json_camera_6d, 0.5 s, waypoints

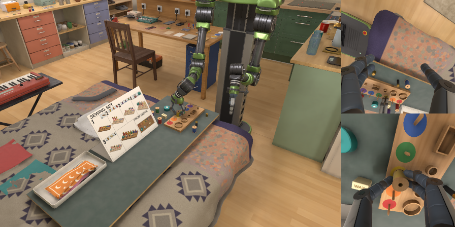R 51 -2 1776, 5 83 55, 97 10 -24, 19, tips 0 -17 144, 12 20 146, -12 18 145. L 382 -40 1586, 0 83 56, -25 54 -80, 100, tips 0 59 146, 12 -58 146, -12 -58 146. Base. Camera 1042, -1 -83 -56
{"right": {"position": [0.051, -0.002, 1.776], "rotation": [0.253, -0.547, 0.798, 0.966, 0.100, -0.238], "gripper": 0.019, "thumb": [0.000, -0.017, 0.144], "index": [0.012, 0.020, 0.146], "middle": [-0.012, 0.018, 0.145]}, "left": {"position": [0.382, -0.040, 1.586], "rotation": [0.969, 0.137, -0.208, -0.249, 0.541, -0.804], "gripper": 0.100, "thumb": [0.000, 0.059, 0.146], "index": [0.012, -0.058, 0.146], "middle": [-0.012, -0.058, 0.146]}, "base": [0.000, 0.000, 0.000]}

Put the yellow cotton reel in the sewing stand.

{"right": {"position": [0.052, -0.003, 1.776], "rotation": [0.249, -0.553, 0.795, 0.967, 0.098, -0.235], "gripper": 0.004, "thumb": [0.000, 0.004, 0.134], "index": [0.012, 0.000, 0.139], "middle": [-0.012, 0.001, 0.140]}, "left": {"position": [0.381, -0.039, 1.586], "rotation": [0.969, 0.136, -0.208, -0.249, 0.541, -0.803], "gripper": 0.100, "thumb": [0.000, 0.059, 0.146], "index": [0.012, -0.058, 0.147], "middle": [-0.012, -0.058, 0.147]}, "base": [0.000, 0.000, 0.000]}
